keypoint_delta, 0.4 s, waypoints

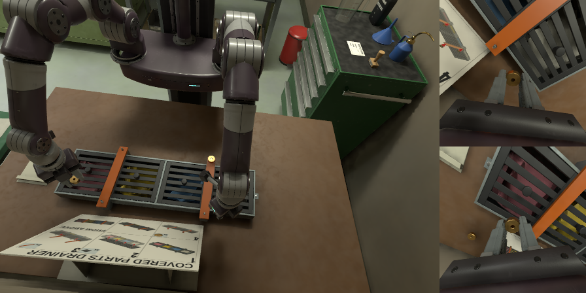R -411 694 285, -1 100 0, 79 1 61, 27. L 70 696 197, 0 100 0, 79 0 61, 27. Base. Camera 812, 7 85 53, 100 -8 0

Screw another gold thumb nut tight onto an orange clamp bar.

R514503480511501504493500495 L499500502492500495509500505 B500500500
